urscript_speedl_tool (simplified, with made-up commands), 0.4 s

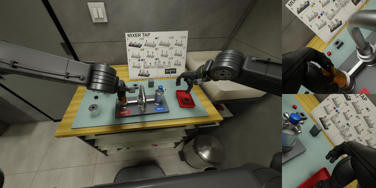R 210 332 341, 0 100 0, -39 0 92, 49, tips 12 8 105, 20 70 106, 6 70 105, -8 34 56, -18 33 50. L -91 341 296, 0 100 0, -2 0 -100, 32, tips 10 -16 104, 20 -61 105, 6 -61 106, -8 -34 52, -18 -33 47. Base. Head -6 48. Camera 444, 0 74 67, 100 0 0

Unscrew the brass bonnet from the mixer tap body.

right: speedl(in_tool([0.001, 0.000, 0.000, 0.00, 0.00, 0.00]), a=5)
right: rq_move(100)
right: set_thumb([0.000, 0.000, 0.000])
right: set_index([0.000, 0.000, 0.000])
right: set_middle([0.000, 0.000, 0.000])
right: set_ring([0.000, 0.000, 0.000])
right: set_little([0.000, 0.000, 0.000])
left: speedl(in_tool([0.000, 0.001, 0.002, -0.01, -0.01, 1.84]), a=5)
left: rq_move(122)
left: set_thumb([0.005, 0.008, 0.000])
left: set_index([0.000, -0.012, 0.000])
left: set_middle([0.000, -0.015, -0.002])
left: set_ring([0.001, 0.001, 0.005])
left: set_little([-0.001, 0.000, 0.002])
set_base([0.000, 0.000, 0.000])
set_head([0.00, 0.00])
